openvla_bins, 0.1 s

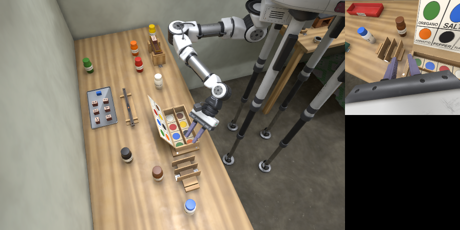R 78 93 949, -51 82 25, -72 -56 41, 28. Base. Camera 1755, 0 -57 -82

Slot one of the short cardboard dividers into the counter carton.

130 132 125 127 133 140 66 128 128 128
